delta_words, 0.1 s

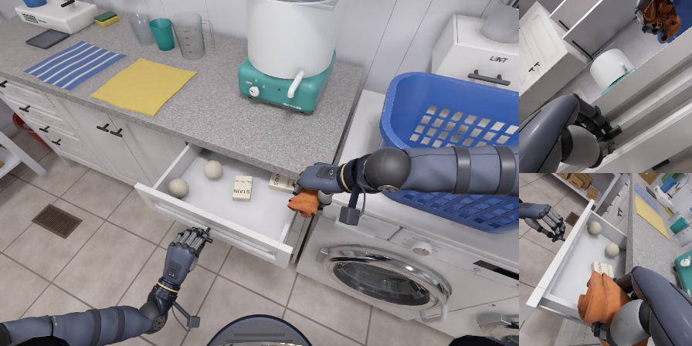R 119 527 296, 0 100 0, -83 0 56, 20, tips 15 28 125, 21 63 126, 4 63 125, -13 58 122, -28 59 109. L -160 694 271, 36 44 82, -18 90 -40, 3, tips 15 -41 124, 21 -60 125, 3 -58 125, -12 -60 122, -27 -56 109. Base. Head 0 54. Camera 727, 0 81 59, 100 0 0

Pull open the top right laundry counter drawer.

R right 0 close 2t500502500i500499499m500500499r500500500l500500500 L left 4 up 1 near 7 tipaway 0 close 3t504471485i499515494m501510495r500506498l500500500 B500500500
